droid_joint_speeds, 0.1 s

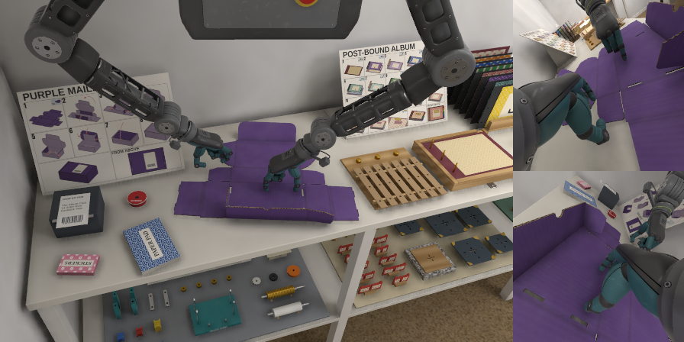R joints 1 42 -86 95 14 -16 -11, 69 -72 17, 0 1 -100, 4 100 1, 50, tips 15 2 124, 15 90 125, 6 44 74, -10 40 66. L joints 17 50 -95 94 1 -4 19, 164 129 29, 1 -8 -100, -22 97 -8, 28, tips 16 -18 106, 16 -77 107, 6 -44 74, -10 -40 66. Torso joints 763. Base. Camera -860 83 908, 75 -6 -66, -6 -100 3

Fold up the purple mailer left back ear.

[0.00, 0.00, 0.00, 0.00, 0.00, 0.00, 0.00, 0.51, 0.000, 0.000, 0.000, 0.000, 0.000, 0.000, 0.000, 0.000, 0.000, 0.000, 0.000, 0.000, -0.07, -0.14, 0.05, -0.27, -0.02, 0.12, -0.01, 0.71, 0.000, 0.000, 0.000, 0.000, 0.000, 0.000, 0.000, 0.000, 0.000, 0.000, 0.000, 0.000, 0.000, 0.000, 0.000, 0.00]
